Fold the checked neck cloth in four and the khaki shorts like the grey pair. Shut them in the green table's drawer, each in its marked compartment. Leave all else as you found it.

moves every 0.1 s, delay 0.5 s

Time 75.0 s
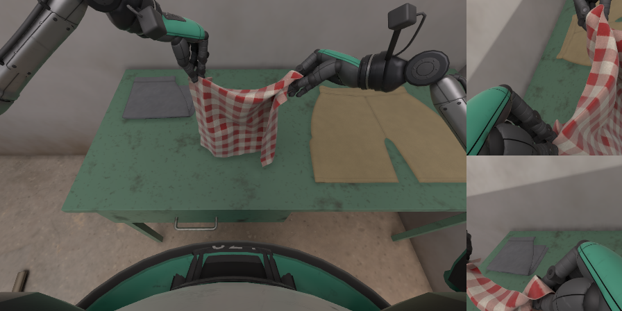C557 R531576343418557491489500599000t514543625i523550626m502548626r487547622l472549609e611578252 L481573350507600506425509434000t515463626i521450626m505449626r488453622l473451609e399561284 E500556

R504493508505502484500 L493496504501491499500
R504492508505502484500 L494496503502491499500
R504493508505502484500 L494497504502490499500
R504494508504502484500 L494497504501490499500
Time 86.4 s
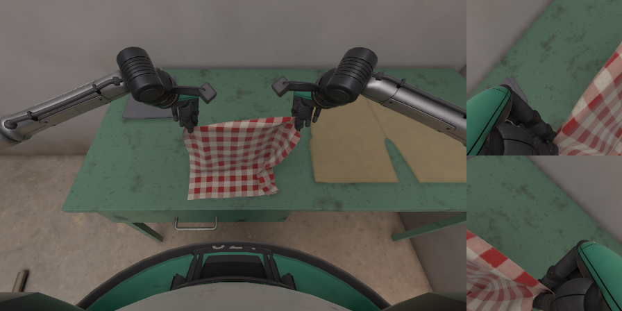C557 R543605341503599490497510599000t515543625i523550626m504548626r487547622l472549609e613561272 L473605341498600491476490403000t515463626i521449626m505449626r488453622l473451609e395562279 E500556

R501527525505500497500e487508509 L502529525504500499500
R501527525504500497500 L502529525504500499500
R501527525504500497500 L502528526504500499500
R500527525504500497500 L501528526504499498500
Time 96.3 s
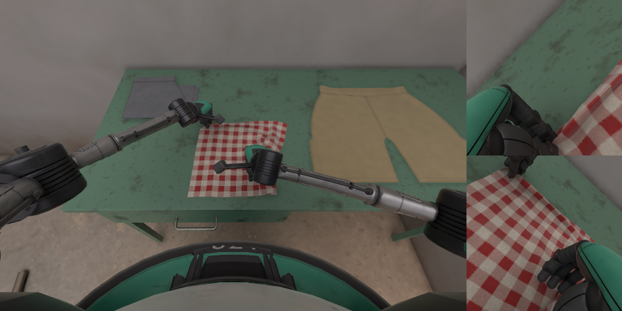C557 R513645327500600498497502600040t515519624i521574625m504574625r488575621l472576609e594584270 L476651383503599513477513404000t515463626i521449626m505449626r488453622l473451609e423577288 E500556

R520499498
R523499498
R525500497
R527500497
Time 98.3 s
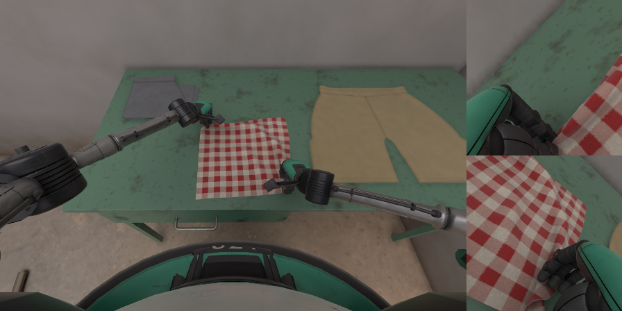C557 R543654321500600498497502600040t515519624i521574625m504574625r488575621l472576609e613573257 L476651384503599513477514404000t515463626i521449626m505449626r488453622l473451609e423577288 E500556

R508500492
R510500489
R512500487
R514499487
R515499485
R515500484
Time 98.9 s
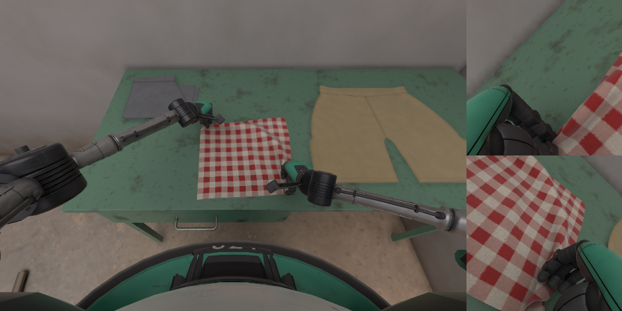C557 R545654320500600498497502600040t515519624i521574625m504574625r488575621l472576609e614572256 L476651383503599513477513404000t515463626i521449626m505449626r488453622l473451609e423577288 E500556

R516500484
R515499485
R513498490
R510497494
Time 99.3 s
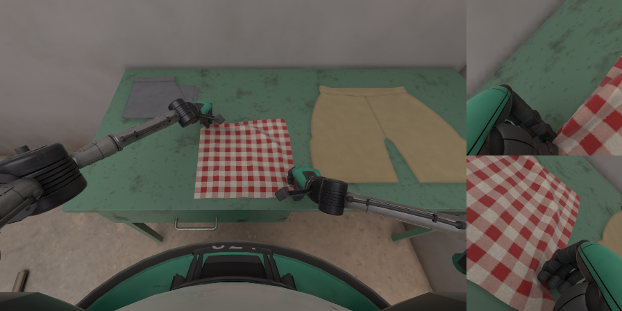C557 R550654315500600499497501600040t515519624i521574625m504574625r488575621l472576609e617569252 L476651384503599513477514404000t515463626i521449626m505449626r488453622l473451609e423577288 E500556

R509494498
R508490500
R507485502
R505481503
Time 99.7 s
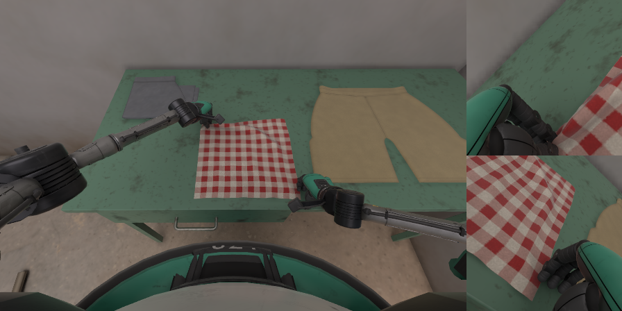C557 R556654309500600499497501600040t515519624i521574625m504574625r488575621l472576609e621563248 L476651384503599513477514404000t515463626i521449626m505449626r488453622l473451609e423577288 E500556

R504479504
R503479505
R502483505
R501488504
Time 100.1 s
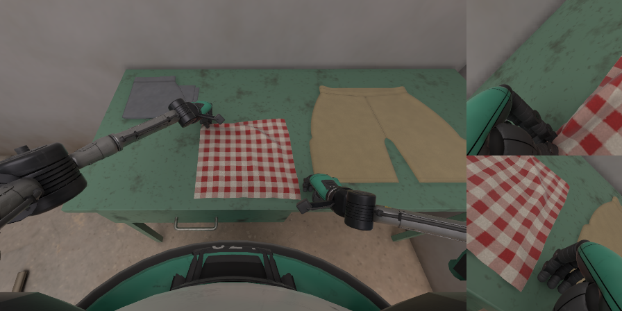C557 R560651308500600498497502600040t515519624i521574625m504574625r488575621l472576609e624559246 L476651384503599513477513404000t515463626i521449626m505449626r488453622l473451609e423577288 E500556

R500493502
hold
hold
hold
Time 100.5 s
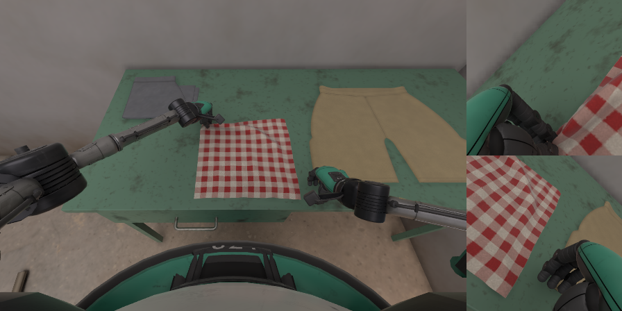C557 R561643310500600498497502600040t515519624i521574625m504574625r488575621l472576609e626553245 L476651384503599513477514404000t515463626i521449626m505449626r488453622l473451609e423577288 E500556

L500500501t502480493i499508497m500504498r500497500l499498500
L500501502t501496497i500494501m499492500r499489501l497488502
R500500500 L500501502t500514499i500482501m499480500r499475501l498476501
L500502502t500520499i500474500m500477500r499474500l501475500
L500502503t500520499m500484499r501482499
L500502503t500510499m500491499r501492499l502492499
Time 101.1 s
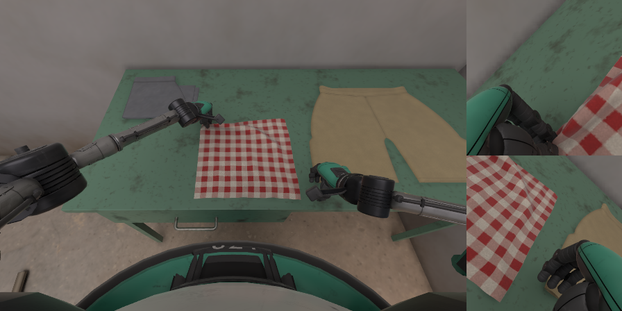C557 R561640310500600498497502600040t515519624i521574625m504574625r488575621l472576609e626552245 L476651384503599513477514404000t515463626i521449626m505449626r488453622l473451609e423577288 E500556

L500501502
L500501502l500498499
L500501502
L500501503
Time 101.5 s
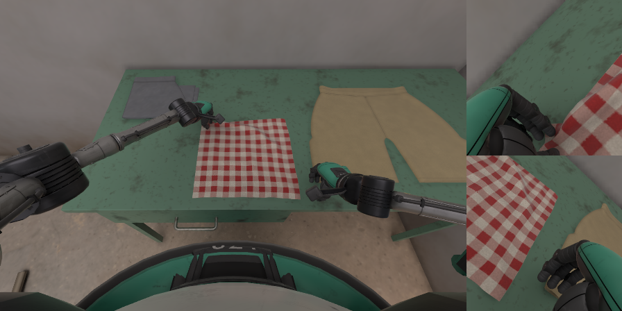C557 R561640310500600498497502600040t515519624i521574625m504574625r488575621l472576609e626552245 L476652384503599513477514404025t515473625i521435627m504432626r486431623l471429611e424577289 E500556

L500501503
L500501502
L500501501
hold
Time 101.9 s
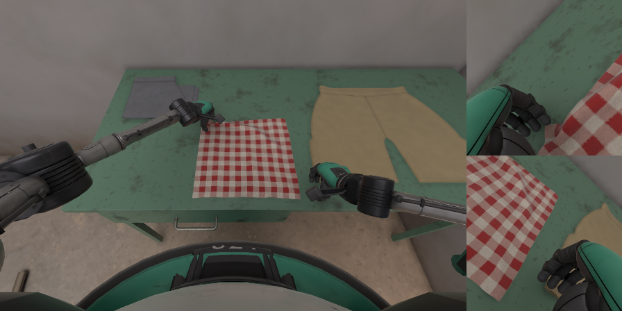C557 R561640310500600498497502600040t515519624i521574625m504574625r488575621l472576609e626552245 L476652385503599513477513404045t515483624i521423626m504423625r487423622l473421610e425577289 E500556

L500500500
hold
R500499501t500503500i500499500m500498500r500498500l500496500 Lt500497500i500504499m500502500r500503500l500503500
R499498505t500505500i500497500m500496500r500495500 L500499500t500495500i500506499m500505500r500506500l500506500
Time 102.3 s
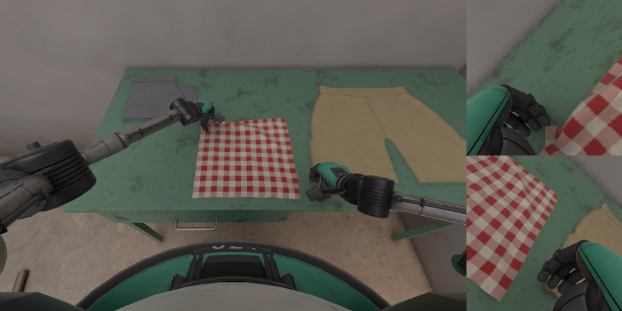C557 R561640310500600498497502600040t515519624i521574625m504574625r488575621l472576609e626552245 L476653386503599513477513404045t515483624i521423626m504423625r487423622l472420609e427577290 E500556

R497496512m500496500 L500497501500499500500i500505500
R496494520i500497500m500497500 L499495501t500496500i500504500m500505500r500504500l500505500
R494492527i500500501m501500500 L499494502499498500500t500497500m500504500
R493491533t500507499i500497500m500499500e493510518 L499493502498498500500t500499500i500501500m501500500
R492492537t500499500i500501500m500501500 L500492502498498500500t500494499i500503500m500501500
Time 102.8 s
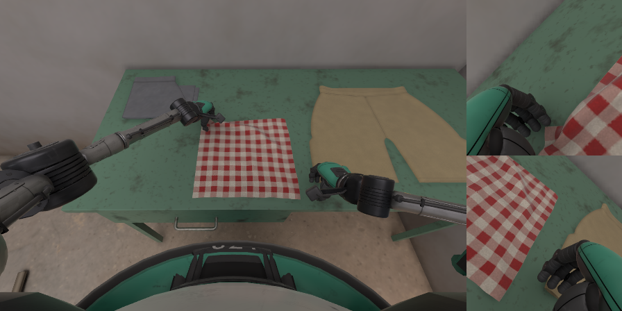C557 R561640311500600498497502600038t515520624i521574625m504573625r488573621l472574609e626552245 L476653387503599513477514404042t515482624i521426625m504424625r487424622l472422609e427577290 E500556

R492492539501500500500t500504500i500497500m500498500 L499492502499498500500t500501500i500499500
R492493539t500498500i500499500m500499500 L499492502499497500500t500495500i500502500m500502500
R493494539t500499500 L499492502499497500500t500501501i500499500
R494496539 L500492501498498500500t500497500i500502500
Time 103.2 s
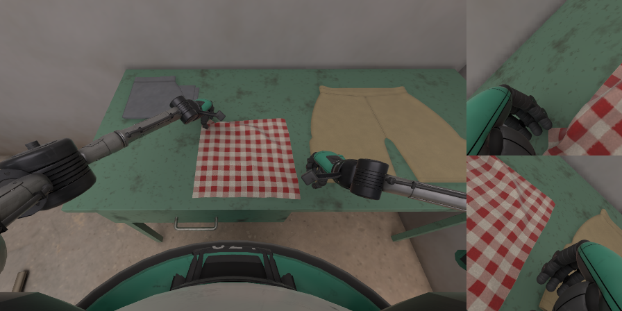C557 R560638318500600498497502600032t515524624i521571625m504570625r488570621l472573609e625555248 L476652387502599513479513403033t515477624i521430625m504430625r487429622l472428609e427577290 E500556

R494498539501500500500 L500493501498498501500t500502500i500499500
R494498539502500500500 L499493501499498501500m500499500
R494500539e482508523 L499493500499497500500
R494501539502500500500e481507524 L499493500499497500500
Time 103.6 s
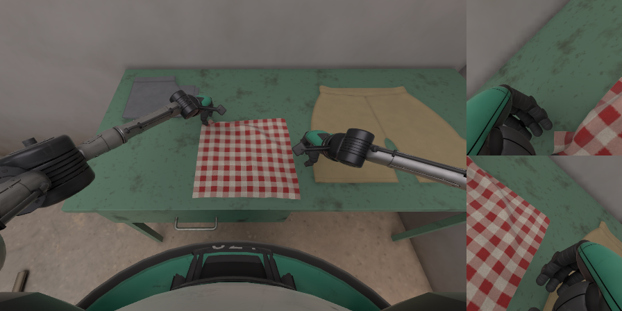C557 R556635336500600499497501600028t515526624i521569625m504569625r488570621l472573609e620560257 L475648388502599511483511402028t515474624i521432625m504431625r487430622l472428609e426576291 E500556

R494502539503500500500e480507523 L499493500498497500500
R495504538 L499494500498497500500
R495506539502500500500 L499493500499497500500
R495507538503500500500 L499493500499497500500
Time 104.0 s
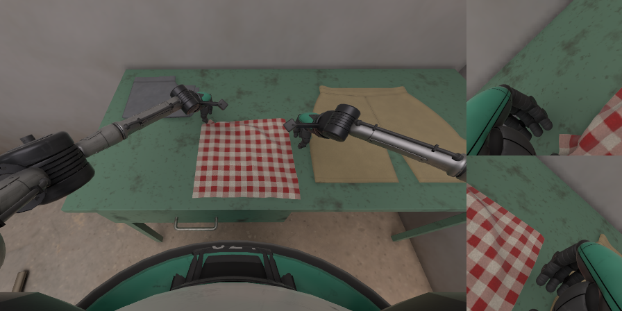C557 R554634352500600500497500600029t515525624i521569625m504569625r488570621l472573609e614565266 L475645388501600509485509401029t515475624i521431625m504431625r487430622l472428609e426575292 E500556

R496508535 L499494500
R497507530 L499495500499498500500
R498506523502501500500 L500496500
R499504516
